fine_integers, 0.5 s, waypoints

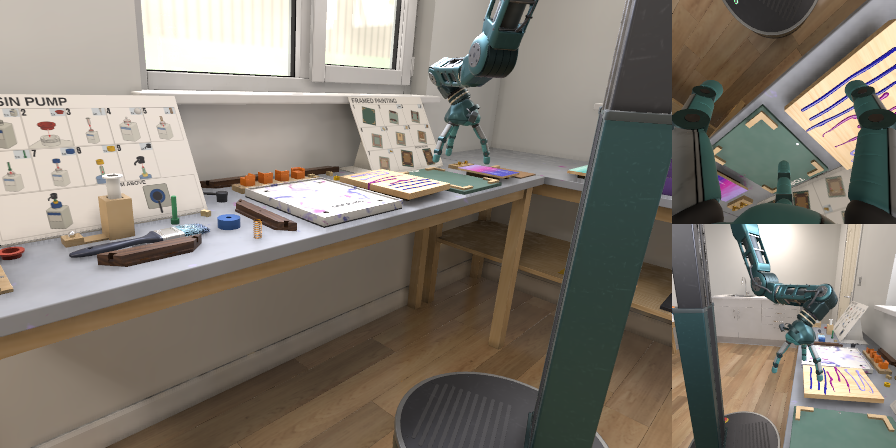R 261 -319 884, 0 0 -100, 100 0 0, 148, tips 0 -84 153, 73 42 153, -73 42 153. Base. Camera -11 1022 1086, 42 -85 -31, -89 -45 5
26113,-31878,88388,-22215,-22213,-19,14780,0,-8414,15254,7268,4196,15261,-7269,4196,15261,0,0,0

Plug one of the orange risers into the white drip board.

26259,-31823,88366,-22216,-22214,-5,14780,0,-8412,15255,7268,4196,15261,-7268,4196,15261,1733,236,2760
